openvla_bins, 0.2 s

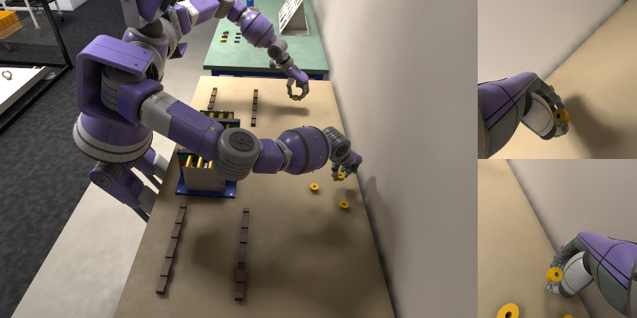R 332 52 1002, 1 73 68, 84 -38 40, 22, tips 15 27 124, 24 64 126, 7 65 125, -10 40 61. L 253 -279 1358, 0 73 68, -94 -22 24, 23, tips 16 -26 124, 24 -65 125, 6 -64 125, -10 -40 62. Base. Camera 784, 0 -73 -68

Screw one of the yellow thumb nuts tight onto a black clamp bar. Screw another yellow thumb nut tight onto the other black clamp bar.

115 121 124 127 96 100 20 128 128 128 128 128 128 128 128 128 128 128 127 120 137 105 128 116 118 22 128 125 127 128 129 127 128 130 127 128 128 127 128 128 128
